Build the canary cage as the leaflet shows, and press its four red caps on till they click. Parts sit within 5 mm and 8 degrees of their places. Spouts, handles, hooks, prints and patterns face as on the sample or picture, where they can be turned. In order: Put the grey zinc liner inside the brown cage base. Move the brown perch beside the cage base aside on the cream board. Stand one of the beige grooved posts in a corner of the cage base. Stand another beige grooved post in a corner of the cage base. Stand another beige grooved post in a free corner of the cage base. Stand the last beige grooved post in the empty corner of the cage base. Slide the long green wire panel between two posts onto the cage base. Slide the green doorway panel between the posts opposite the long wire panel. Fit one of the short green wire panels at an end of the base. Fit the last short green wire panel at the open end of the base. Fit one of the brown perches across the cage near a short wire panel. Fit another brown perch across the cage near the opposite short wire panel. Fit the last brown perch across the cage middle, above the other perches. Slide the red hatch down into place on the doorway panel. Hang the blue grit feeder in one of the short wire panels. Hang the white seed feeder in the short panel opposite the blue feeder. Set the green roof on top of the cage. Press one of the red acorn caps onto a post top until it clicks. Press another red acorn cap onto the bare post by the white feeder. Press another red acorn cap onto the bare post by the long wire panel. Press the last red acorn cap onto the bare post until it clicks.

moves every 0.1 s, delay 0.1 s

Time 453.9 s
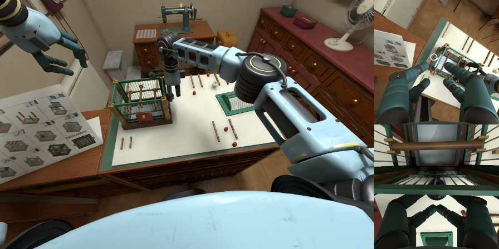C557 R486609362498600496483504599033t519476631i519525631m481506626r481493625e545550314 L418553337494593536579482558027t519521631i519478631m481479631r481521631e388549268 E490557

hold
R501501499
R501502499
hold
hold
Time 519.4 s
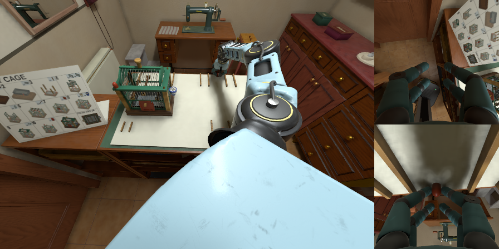C557 R556631441507588546401499516016t519484631i519516631m481512631r481489631e561556344 L370553259472593524522482596027t519521631i519478631m481479631r481521631e392549185 E450557

Rr500505500
Rm500495500r500505500
Rm500497500r500502500
Rt500504499i500494498m500495497r500505497
Rt500504500i500495500m500497500r500503500
R500497498m500497500
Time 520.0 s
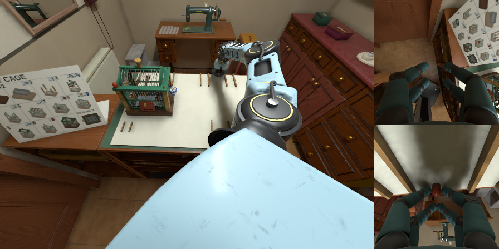C557 R556632441507588546401499516016t519483631i519516631m481507631r481494631e561556344 L370553259472593524522482596027t519521631i519478631m481479631r481521631e392549185 E450557

R500493498t500501499i500497499m500495498r500505498
R500488498t500505498i500491496m500489495r500511495
R500481498t500508496i500486493m500485491r500515491
R501476498500501500500i500487494m500486492
R501479498t500509497i500487495m500485493r500515493
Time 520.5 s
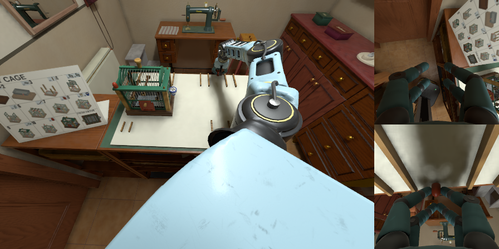C557 R556629441507588546401500516013t519485630i519514630m481506631r481495631e563555344 L370553259472593524522482596027t519521631i519478631m481479631r481521631e392549185 E450557

Rm500485493r500515493
R500494499
hold
hold
hold
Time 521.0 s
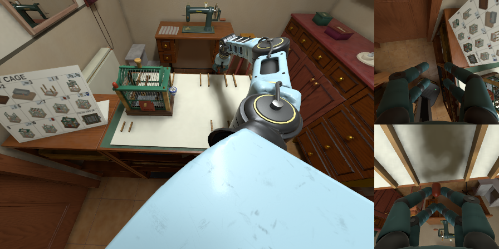C557 R556624441507588546401499517012t519485630i519514631m481506631r481495631e564553343 L370553259472593524522482596027t519521631i519478631m481479631r481521631e392549185 E450557

R488482497500498500500
R475466495500496500500
R456454492500493500500
R441451489499490500500
R430454487499489500500
